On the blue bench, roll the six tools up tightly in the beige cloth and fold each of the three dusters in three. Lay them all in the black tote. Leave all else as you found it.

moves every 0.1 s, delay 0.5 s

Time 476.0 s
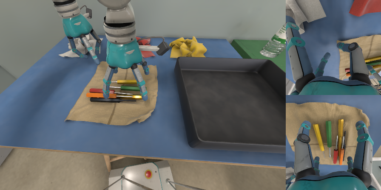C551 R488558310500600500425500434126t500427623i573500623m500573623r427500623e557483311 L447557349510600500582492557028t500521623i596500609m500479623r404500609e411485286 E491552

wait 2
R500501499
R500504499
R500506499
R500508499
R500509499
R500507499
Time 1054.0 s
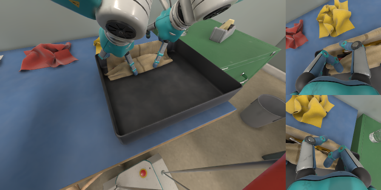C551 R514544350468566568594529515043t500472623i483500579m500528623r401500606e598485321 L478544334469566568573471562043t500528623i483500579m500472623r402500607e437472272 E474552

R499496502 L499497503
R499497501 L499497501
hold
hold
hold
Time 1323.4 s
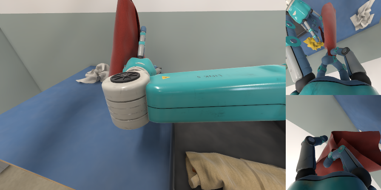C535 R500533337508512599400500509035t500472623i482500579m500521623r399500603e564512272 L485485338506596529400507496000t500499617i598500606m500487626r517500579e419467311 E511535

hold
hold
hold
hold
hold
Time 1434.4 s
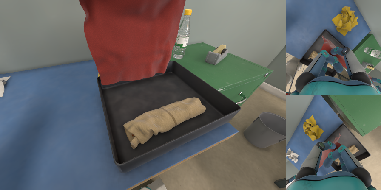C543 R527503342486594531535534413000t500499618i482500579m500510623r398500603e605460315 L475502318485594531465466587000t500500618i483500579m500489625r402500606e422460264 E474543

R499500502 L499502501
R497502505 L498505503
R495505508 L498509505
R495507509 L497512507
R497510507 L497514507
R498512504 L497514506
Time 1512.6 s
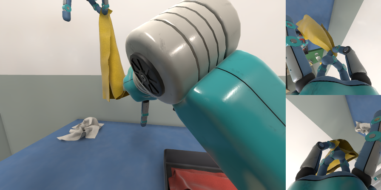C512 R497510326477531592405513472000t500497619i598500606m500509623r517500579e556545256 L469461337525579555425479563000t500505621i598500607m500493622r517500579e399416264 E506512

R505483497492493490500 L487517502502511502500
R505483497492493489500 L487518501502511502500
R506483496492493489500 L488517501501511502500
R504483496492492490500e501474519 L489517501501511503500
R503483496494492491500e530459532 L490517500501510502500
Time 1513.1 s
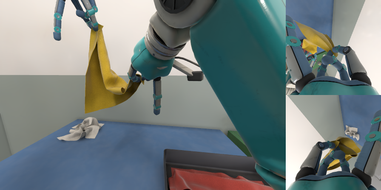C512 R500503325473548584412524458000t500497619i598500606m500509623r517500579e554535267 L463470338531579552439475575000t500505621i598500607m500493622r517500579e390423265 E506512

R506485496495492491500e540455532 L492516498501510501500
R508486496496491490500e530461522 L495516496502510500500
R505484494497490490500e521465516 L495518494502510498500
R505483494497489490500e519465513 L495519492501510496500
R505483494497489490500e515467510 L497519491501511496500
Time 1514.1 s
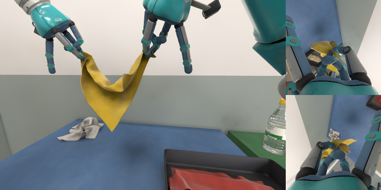C512 R506487321475574562445542428000t500497619i598500606m500509624r517500579e570498289 L454491336550576541473469591000t500505621i598500607m500493622r517500579e376438265 E506512

R504486495497491492500e509472500 L499517492501509497500e494512501
R503488496498492493500e508475499 L499513494501507497500
R502491496499494495500e505483499 L499509495501506498500
R502496497499497497500e503492500 L500505496
R501497499
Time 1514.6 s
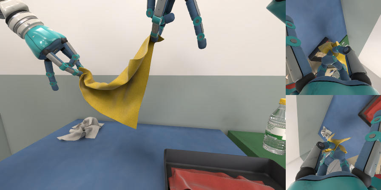C512 R509479318478583551470545415000t500497619i598500606m500509624r517500579e575482291 L454503331563572530491468594000t500505621i598500607m500493622r517500579e371447265 E506512

L500499499
hold
hold
hold
hold
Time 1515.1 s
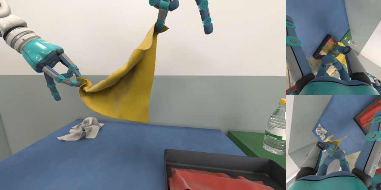C512 R510476317480585548480544413000t500497619i598500606m500509624r517500579e578474290 L454507330567570526497467594000t500505621i598500607m500493622r517500579e369451266 E506512

hold
hold
hold
hold
hold
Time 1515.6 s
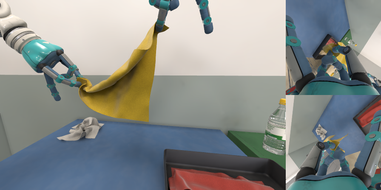C512 R510476317480585548480544413000t500497619i598500606m500509624r517500579e578474290 L453507330567570526497467594000t500505621i598500607m500493622r517500579e369451266 E506512

Lt500503500m500496500
Lt500507501
Lm500496500
Lt500507501m500496500
Lt500507501m500496500
Lt500507500m500496499
Lt500507500m500496499
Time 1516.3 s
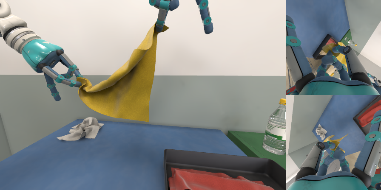C512 R510476317480585548480544413000t500497619i598500606m500509624r517500579e578474290 L453507330567570526497467594003t500508621i598500607m500491622r517500579e369451266 E506512

Lt500507500m500495500
Lt500507500m500494501
Lt500506499m500493501
Lm500493501
Lt500500498m500493501
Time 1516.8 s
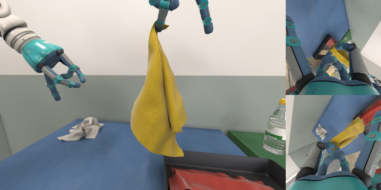C512 R510476317480585548480544413000t500497619i598500606m500509624r517500579e578474290 L453507330567570526497467594021t500520622i598500607m500485621r517500579e369451266 E506512

Lt500500499m500493501
Lt500503502m500494501
Lt500504503
hold
hold
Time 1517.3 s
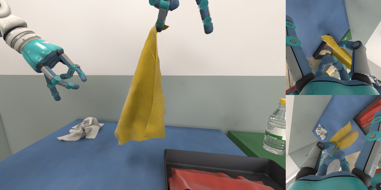C512 R510476317480585548480544413000t500497619i598500606m500509624r517500579e578474290 L453507330567570526497467594036t500526620i598500607m500476622r517500579e369451266 E506512

Lm500499500
hold
hold
hold
hold
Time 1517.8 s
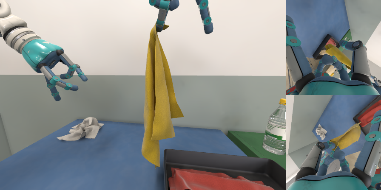C512 R510476317480585548480544413000t500497619i598500606m500509624r517500579e578474290 L453507330567570526497467594045t500529623i598500607m500471623r517500579e369451266 E506512

hold
hold
hold
hold
hold
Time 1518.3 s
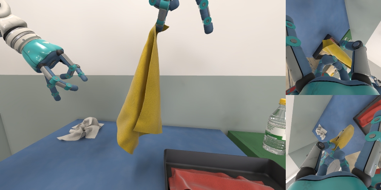C512 R510476317480585548480544413000t500497619i598500606m500509624r517500579e578474290 L453507330567570526497467594046t500530623i598500607m500470623r517500579e369451266 E506512

hold
hold
hold
hold
hold
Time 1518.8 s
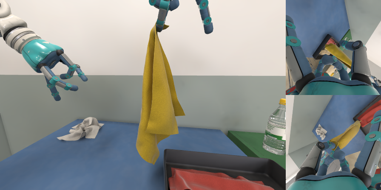C512 R510476317480585548480544413000t500497619i598500606m500509624r517500579e578474290 L453507330567570526497467594046t500530623i598500607m500470623r517500579e369451266 E506512

hold
hold
hold
hold
hold
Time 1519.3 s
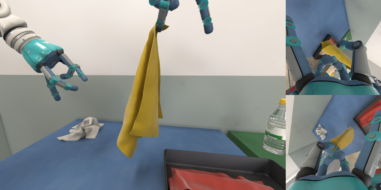C512 R510476317480585548480544413000t500497619i598500606m500509624r517500579e578474290 L453507330567570526497467594046t500530623i598500607m500470623r517500579e369451266 E506512

hold
hold
hold
hold
hold
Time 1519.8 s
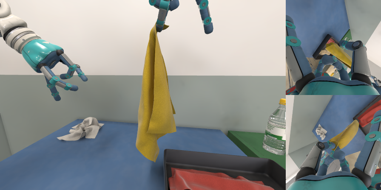C512 R510476317480585548480544413000t500497619i598500606m500509624r517500579e578474290 L453507330567570526497467594046t500530623i598500607m500470623r517500579e369451266 E506512

hold
hold
hold
hold
hold
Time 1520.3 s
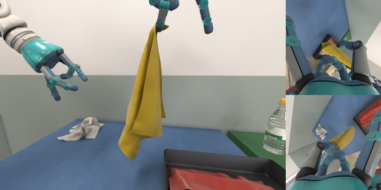C512 R510476317480585548480544413000t500497619i598500606m500509624r517500579e578474290 L453507330567570526497467594046t500530623i598500607m500470623r517500579e369451266 E506512

hold
hold
hold
hold
hold
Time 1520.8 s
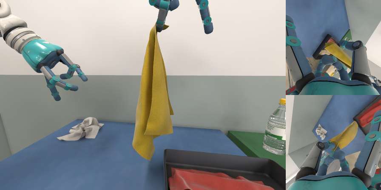C512 R510476317480585548480544413000t500497619i598500606m500509624r517500579e578474290 L453507330567570526497467594046t500530623i598500607m500470623r517500579e369451266 E506512

hold
hold
hold
hold
hold
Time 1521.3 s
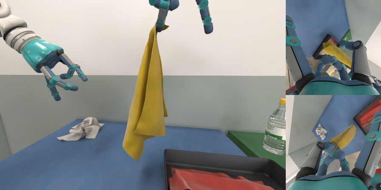C512 R510476317480585548480544413000t500497619i598500606m500509624r517500579e578474290 L453507330567570526497467594046t500530623i598500607m500470623r517500579e369451266 E506512

hold
hold
hold
hold
hold
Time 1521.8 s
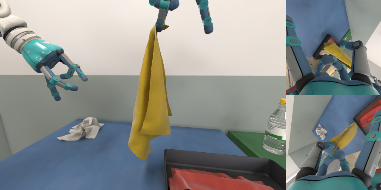C512 R510476317480585548480544413000t500497619i598500606m500509624r517500579e578474290 L453507330567570526497467594046t500530623i598500607m500470623r517500579e369451266 E506512

hold
hold
hold
hold
hold
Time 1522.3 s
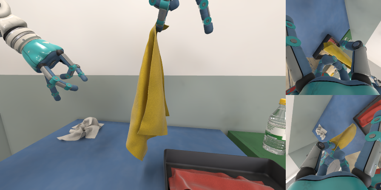C512 R510476317480585548480544413000t500497619i598500606m500509624r517500579e578474290 L453507330567570526497467594046t500530623i598500607m500470623r517500579e369451266 E506512

hold
hold
hold
hold
hold
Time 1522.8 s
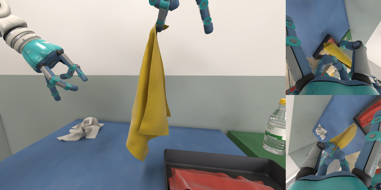C512 R510476317480585548480544413000t500497619i598500606m500509624r517500579e578474290 L453507330567570526497467594046t500530623i598500607m500470623r517500579e369451266 E506512

hold
hold
hold
hold
hold
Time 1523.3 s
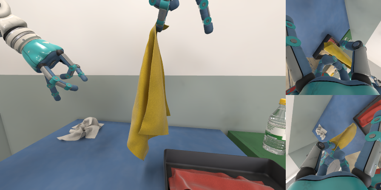C512 R510476317480585548480544413000t500497619i598500606m500509624r517500579e578474290 L453507330567570526497467594046t500530623i598500607m500470623r517500579e369451266 E506512

hold
hold
hold
hold
hold
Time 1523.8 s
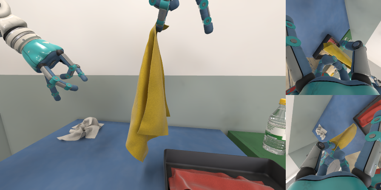C512 R510476317480585548480544413000t500497619i598500606m500509624r517500579e578474290 L453507330567570526497467594046t500530623i598500607m500470623r517500579e369451266 E506512

hold
hold
hold
hold
hold
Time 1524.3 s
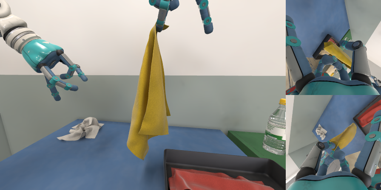C512 R510476317480585548480544413000t500497619i598500606m500509624r517500579e578474290 L453507330567570526497467594046t500530623i598500607m500470623r517500579e369451266 E506512

hold
hold
hold
hold
hold
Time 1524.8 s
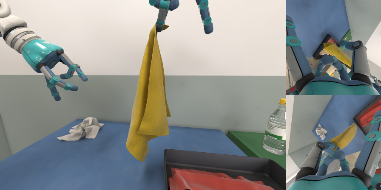C512 R510476317480585548480544413000t500497619i598500606m500509624r517500579e578474290 L453507330567570526497467594046t500530623i598500607m500470623r517500579e369451266 E506512

hold
hold
hold
hold
hold
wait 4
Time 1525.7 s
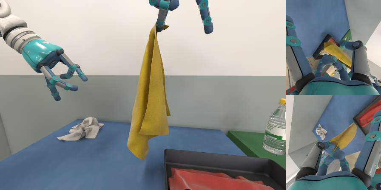C512 R510476317480585548480544413000t500497619i598500606m500509624r517500579e578474290 L453507330567570526497467594046t500530623i598500607m500470623r517500579e369451266 E506512

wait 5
R500499499500501500500 L501500497499499498500
R499499499500503500500e503492499 L503502494499498496500
R499498498500506500500e502489499 L504504492499497494500
R500498498501508500500e500490499 L505506490498497493500
R500499499500508500500 L506506489497496492500
R500498499500507500500e499490499 L506506489498496492500
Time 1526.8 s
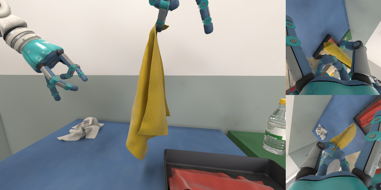C512 R510476317480585548479544413000t500497619i598500606m500509624r517500579e578474290 L454507329567569526496468595046t500530623i598500607m500470623r517500579e369451266 E506512

R499498499500507500500e501487498 L506506489498496493500
R499498499500508500500 L506506489498496492500
R500499499500508500500e497491499 L506506489498496492500
R499499499500508500500e498490499 L506506489498496492500
R500499498500508500500e499488498 L506506489498496492500
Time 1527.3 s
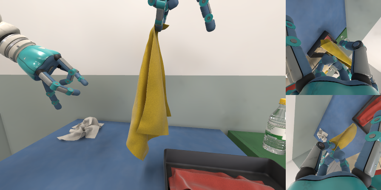C512 R510476317487585551467545417000t500497619i598500606m500509624r517500579e578468290 L457511324575560529485473595046t500529623i598500607m500470623r517500579e367454264 E506512

R499499498500507500500 L506506489497495493500
R499498499500507500500e497490498 L507506489498496493500
R500498499500508500500 L510506489498496492500
R500499499500508500500e497490498 L512507489498496493500
R499499499500508499500 L513507490498497494500
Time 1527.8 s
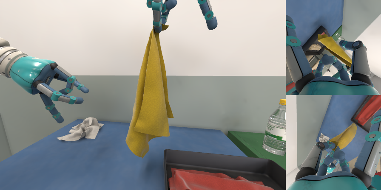C511 R510475317494585552455544422000t500497619i598500606m500509624r517500579e577461289 L461514319580551532475479595046t500529623i598500607m500470623r517500579e365458263 E506512

R500498499500508499500e496488497 L513506490498497494500
R499499499500507500500 L513506490499497494500
R500499499501507500500e498490497 L513506490499497494500
R500498499501508500500 L514507490498497494500
R499498499500508500500e495490497 L514507490498497494500
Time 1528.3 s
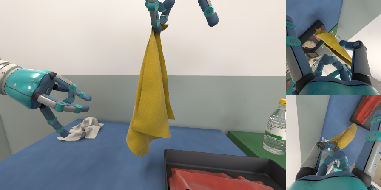C512 R510476317503585552444545430000t500497619i598500606m500509624r517500579e575457288 L466519314583541537466487593046t500529623i598500607m500470623r517500579e364464265 E506512

R499499499500507500500 L513506491499497494500
R500499499500507500500e496491497 L512506491499497495500
R500499499500506500500 L511505492499497496500
R500498499500505500500e498491497 L509504493499498497500
R500499499500504500500e497491497 L506502495499499497500
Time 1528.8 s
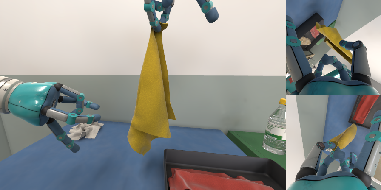C512 R510476317511585551434545440000t500497619i598500606m500509624r517500579e573452286 L474524309586532541459495591046t500529623i598500607m500470623r517500579e366472271 E506512

Re499494498 L503500497
hold
R500498499
hold
hold
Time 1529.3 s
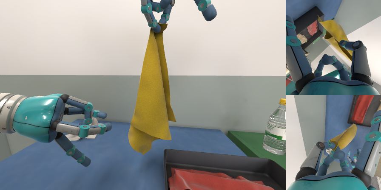C512 R510476317516585550428545446000t500497619i598500606m500509624r517500579e571447285 L479526306586527543455500589046t500529623i598500607m500470623r517500579e369478276 E506512

hold
hold
hold
Lt500494500
hold
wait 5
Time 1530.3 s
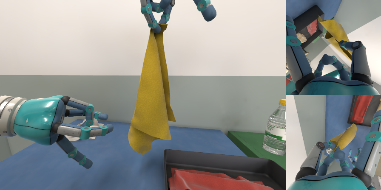C511 R510475317516585550428545446000t500497619i598500606m500509624r517500579e572446285 L480526306586527544455500589041t500525623i598500607m500470623r517500579e370478276 E506512

hold
hold
Lt500509500
hold
Lt500508500
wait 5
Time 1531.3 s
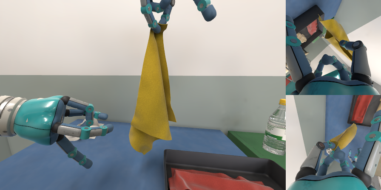C511 R510475317516585550428545446000t500497619i598500606m500509624r517500579e572446285 L480526306586527544455500589048t500532623i598500607m500470623r517500579e370478276 E506512

hold
L502500500
L504501501
L506501502
L507502503
L508503504
L508503504
L508502504
L508502504
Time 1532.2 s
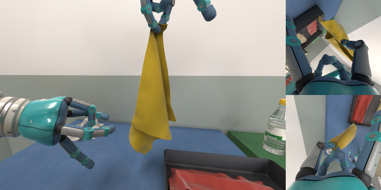C511 R510475317516585550428545446000t500497619i598500606m500509624r517500579e572446285 L481526307586527543455500589049t500533623i598500607m500470623r517500579e371479278 E506512

L508502503
L507503503
L508503503
L508502502
L509500500
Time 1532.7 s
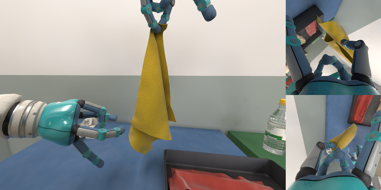C511 R510475317516585550428545446000t500497619i598500606m500509624r517500579e572446285 L486528309586527544455500589049t500533623i598500607m500470623r517500579e376481282 E506512

L509500499
L510500498
L509499497
L509498496
L509499496e511499508
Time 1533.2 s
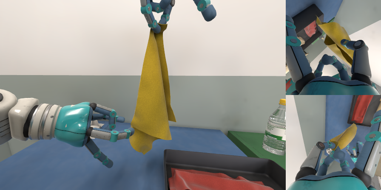C511 R510475317516585550428545446000t500497619i598500606m500509624r517500579e572446285 L490530311586527544455500589049t500533623i598500607m500470623r517500579e380483286 E506512

L509499496
L508498497
L506498497
L503499498
L502499498
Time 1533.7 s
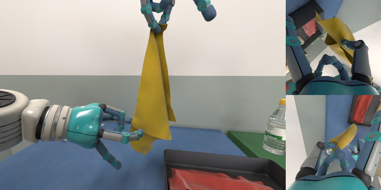C511 R510475317516585550428545446000t500497619i598500606m500509624r517500579e572446285 L495530310586527544455500589049t500533623i598500607m500470623r517500579e385484290 E506512

hold
L500498499
hold
hold
hold
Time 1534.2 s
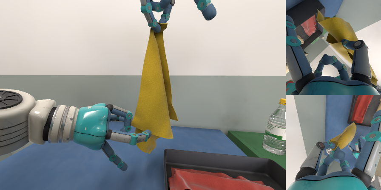C512 R510476317516585550428545446000t500497619i598500606m500509624r517500579e571447284 L498531309586527544455500589049t500533623i598500607m500470623r517500579e388485292 E506512

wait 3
L499498500
L499498501
L499498501
L498498501
hold
hold
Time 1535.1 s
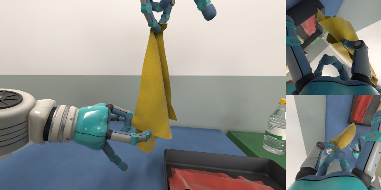C512 R510476317516585550428545446000t500497619i598500606m500509624r517500579e571447284 L498531309586527543455500589049t500533623i598500607m500470623r517500579e388485292 E506512

hold
hold
hold
hold
Lt500497500m500503500
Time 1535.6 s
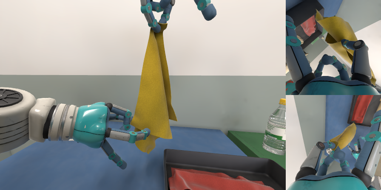C512 R510476317516585550428545446000t500497619i598500606m500509624r517500579e571447284 L497531309586527543455500589049t500533623i598500607m500470623r517500579e387484291 E506512

Lt500495502m500504501
Lt500494502
Lt500494501m500504501
Lt500494501m500504501
Lt500493501m500504501
Lt500493501m500504501
Lt500491499m500504500
Lt500489498m500505500
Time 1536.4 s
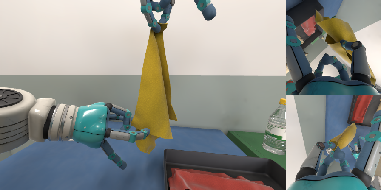C512 R510476317516585550428545446000t500497619i598500606m500509624r517500579e571447284 L497531309586527543455500589040t500527625i598500607m500474624r517500579e387484291 E506512

Lt500489497m500506499
Lt500489496m500506499
Lt500491496m500507498
Lm500506498
Lt500497499m500506498
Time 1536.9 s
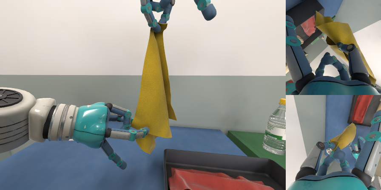C512 R510476317516585550428545446000t500497619i598500606m500509624r517500579e571447284 L497531309586527543455500589024t500517625i598500607m500479625r517500579e387484291 E506512

Lt500497498m500506498
Lt500497497m500506498
Lt500498498m500506498
Lt500497498m500506498
Lt500496497m500506497
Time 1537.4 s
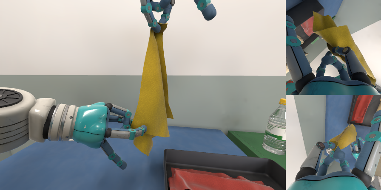C512 R510476317516585550428545446000t500497619i598500606m500509624r517500579e571447284 L497531309586527543455500589002t500503620i598500607m500487623r517500579e387484291 E506512

Lt500496497m500507497
hold
hold
hold
Lm500507497
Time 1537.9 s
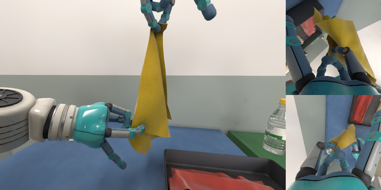C512 R510476317516585550428545446000t500497619i598500606m500509624r517500579e571447284 L497531309586527543455500589000t500503620i598500607m500490623r517500579e387484291 E506512

hold
hold
hold
hold
hold
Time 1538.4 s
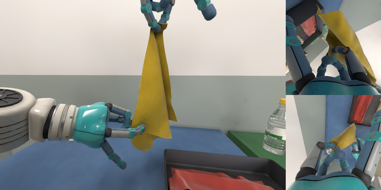C512 R510476317516585550428545446000t500497619i598500606m500509624r517500579e571447284 L497531309586527543455500589000t500503620i598500607m500491623r517500579e387484291 E506512

hold
hold
hold
hold
hold
